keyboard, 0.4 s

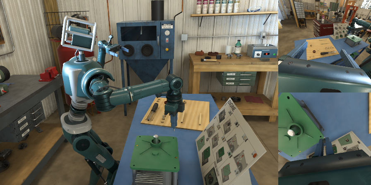R 144 500 840, 3 100 0, 48 -1 88, 9. L -137 292 1554, 78 24 -58, -61 12 -78, 110. Base. Camera 682, -1 37 93, 100 4 0

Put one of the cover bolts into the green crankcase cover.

R> a4 f20 s14 q1 x8
